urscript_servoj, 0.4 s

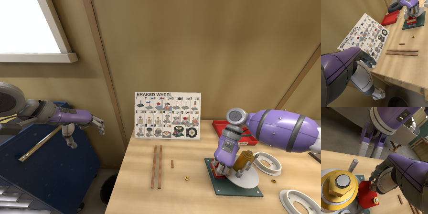R joints 99 55 -93 90 117 -90 -113, 400 -245 917, 0 0 -100, -81 58 0, 3, tips 14 36 125, 24 56 126, 6 53 125, -11 43 55. L joints 63 81 -32 121 95 -66 -10, 422 271 1067, 0 0 -100, -70 71 0, 75, tips 15 -2 125, 24 -92 126, 7 -92 126, -10 -40 66. Torso joints 465. Base. Head 1 33. Camera 159 2 1374, 84 2 -54, 2 -100 0
servoj([1.7214, 0.9654, -1.6240, 1.5666, 2.0399, -1.5649, -1.9784]) # right
rq_move(246) # right
set_thumb([0.014, 0.036, 0.125]) # right
set_index([0.024, 0.056, 0.126]) # right
set_middle([0.006, 0.053, 0.125]) # right
set_ring([-0.011, 0.043, 0.055]) # right
servoj([1.1064, 1.4127, -0.5523, 2.1092, 1.6654, -1.1446, -0.1704]) # left
rq_move(57) # left
set_thumb([0.015, -0.002, 0.125]) # left
set_index([0.024, -0.092, 0.126]) # left
set_middle([0.007, -0.092, 0.126]) # left
set_ring([-0.010, -0.040, 0.066]) # left
set_torso([0.465])
set_base([0.000, 0.000, 0.0000])
set_head([0.0201, 0.5728])

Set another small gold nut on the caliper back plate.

servoj([1.6522, 1.2470, -1.5929, 1.8065, 2.0523, -1.0432, -1.3192]) # right
rq_move(255) # right
set_thumb([0.016, 0.050, 0.120]) # right
set_index([0.022, 0.047, 0.122]) # right
set_middle([0.006, 0.048, 0.122]) # right
set_ring([-0.011, 0.044, 0.055]) # right
servoj([1.1078, 1.4114, -0.5522, 2.1100, 1.6638, -1.1468, -0.1686]) # left
rq_move(58) # left
set_middle([0.006, -0.092, 0.126]) # left
set_ring([-0.010, -0.040, 0.065]) # left
set_base([0.000, 0.000, -0.0004])
set_head([0.0220, 0.5703])
